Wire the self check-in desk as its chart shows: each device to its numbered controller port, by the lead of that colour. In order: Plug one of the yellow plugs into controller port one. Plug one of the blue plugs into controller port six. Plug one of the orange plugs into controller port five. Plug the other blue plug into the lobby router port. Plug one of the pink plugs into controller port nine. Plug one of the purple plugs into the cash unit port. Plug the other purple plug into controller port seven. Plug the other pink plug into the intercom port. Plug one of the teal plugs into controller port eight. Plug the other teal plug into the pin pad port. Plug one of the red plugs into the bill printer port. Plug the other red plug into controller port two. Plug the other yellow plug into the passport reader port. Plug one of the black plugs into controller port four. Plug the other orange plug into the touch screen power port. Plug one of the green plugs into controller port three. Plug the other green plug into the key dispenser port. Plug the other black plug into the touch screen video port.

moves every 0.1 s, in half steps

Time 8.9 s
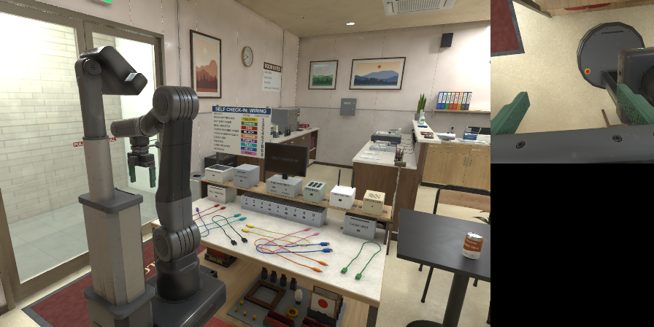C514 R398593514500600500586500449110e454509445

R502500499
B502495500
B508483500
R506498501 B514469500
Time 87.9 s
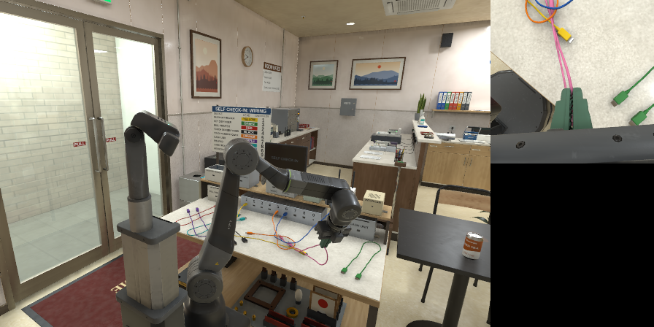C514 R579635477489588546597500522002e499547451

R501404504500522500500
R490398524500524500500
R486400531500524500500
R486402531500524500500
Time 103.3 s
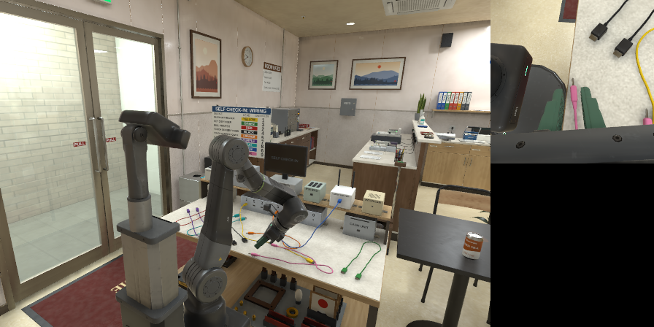C514 R517653503440577522533500594021e490545461

R492516502
R485534506
R485540506498498501500
R489536504
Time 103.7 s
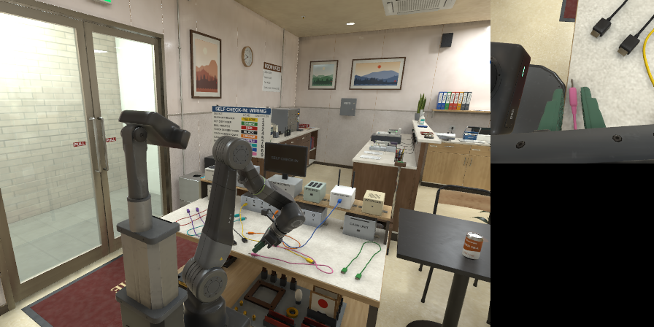C514 R515660504439576521532500595021e493546463

R492532502500500500500
R496528500
R499516498
hold
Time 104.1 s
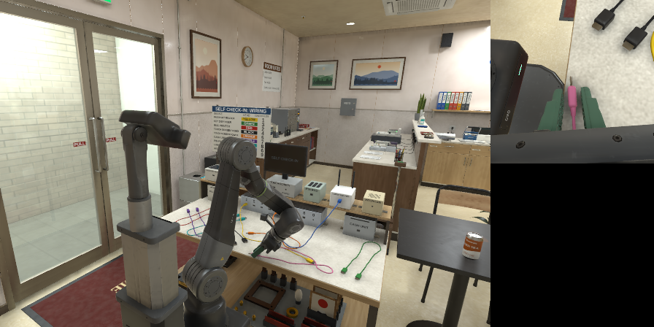C514 R514665504439576521533500595021e496548466

hold
R500500500500500500479
hold
hold
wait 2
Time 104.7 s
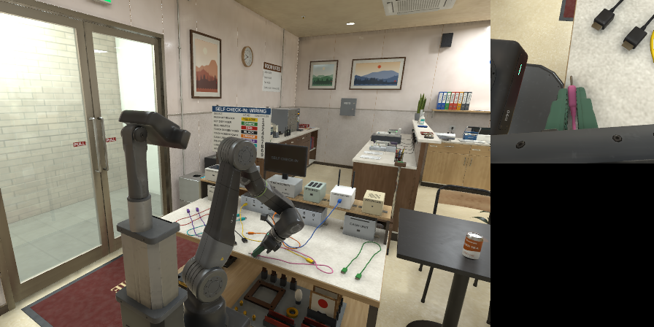C514 R515665504439576521533500595010e496548466

hold
hold
hold
R500468500
R501436502500502500500
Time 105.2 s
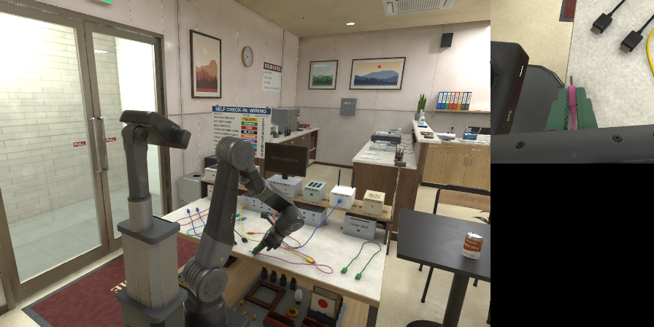C514 R515660504439576521533500594010e495547465

R506416506500512500500
R514414512500522500500
R523432519500528500500
R526454524500534500500
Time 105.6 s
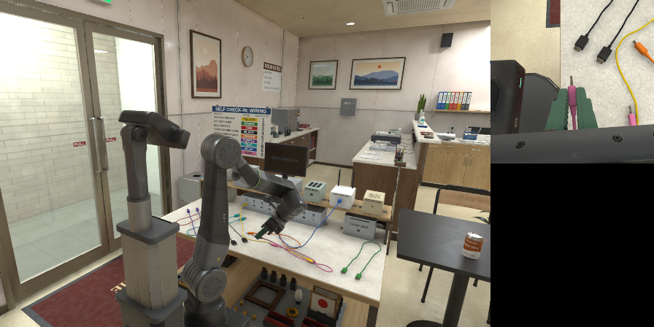C514 R519644507444577531549500587010e484544456

R530468527500538500500
R530470527500538500500
R529470525500536500500
R530470524502536499500
